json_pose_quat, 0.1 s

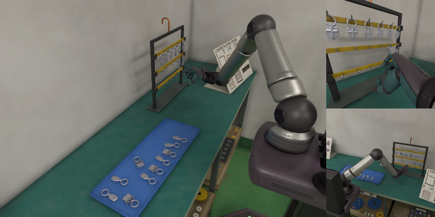R 605 -395 930, 77 17 -62, 53 -71 47, 23, tips 16 21 106, 17 73 107, 7 44 74, -10 40 66, -22 39 59. Base. Camera 148 719 1496, 40 -74 -54, -89 -46 -1
{"arm": {"position": [0.605, -0.395, 0.930], "rotation": [0.090, 0.819, 0.373, 0.427], "gripper": 0.023, "thumb": [0.016, 0.021, 0.106], "index": [0.017, 0.073, 0.107], "middle": [0.007, 0.044, 0.074], "ring": [-0.010, 0.040, 0.066], "little": [-0.022, 0.039, 0.059]}, "base": [0.000, 0.000, 0.000]}

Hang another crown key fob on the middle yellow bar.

{"arm": {"position": [0.581, -0.325, 0.915], "rotation": [0.122, 0.754, 0.534, 0.362], "gripper": 0.022, "thumb": [0.016, 0.020, 0.106], "little": [-0.021, 0.039, 0.059]}}
